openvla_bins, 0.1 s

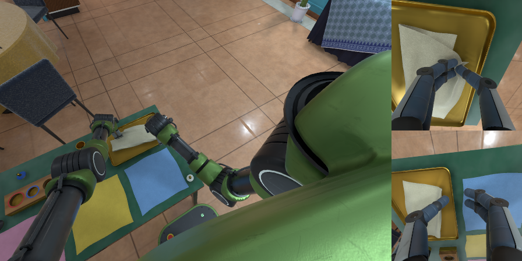R -185 37 901, 0 50 87, 52 75 -42, 28, tips 0 -23 145, 12 22 147, -12 22 146. L -441 22 1002, 0 50 87, -52 -74 43, 0, tips 0 6 145, 12 -7 146, -12 -7 147. Base. Head -32 60. Camera 902, 0 -50 -87

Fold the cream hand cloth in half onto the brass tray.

128 128 128 128 128 128 57 128 128 128 128 128 128 128 128 128 128 127 121 128 128 128 0 128 128 128 128 128 128 128 128 128 128 128 128 128 128
